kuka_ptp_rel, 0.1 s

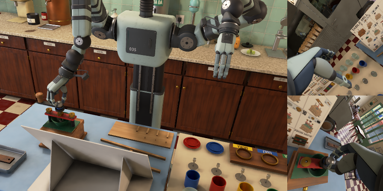R joints 144 1 9 128 30 12 39, 464 -251 203, -1 0 -100, 82 -58 -1, 18, tips 12 23 104, 20 54 105, 5 54 105, -9 36 47. L joints 170 61 47 110 79 -16 -47, 438 344 444, 0 0 -100, -100 0 0, 81, tips 13 10 103, 18 -89 104, 3 -89 105, -11 -90 102. Torso joints 815. Base. Camera 1241 282 776, -84 -19 -51, -25 97 6

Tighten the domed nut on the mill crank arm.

R: PTP_REL {A1 -1.84, A2 -2.08, A3 1.36, A4 -4.42, A5 4.00, A6 -9.29, A7 9.51}
R: GRIP(3.5)
L: PTP_REL {A1 -0.05, A2 -0.06, A3 0.01, A4 -0.01, A5 -0.04, A6 0.00, A7 0.04}
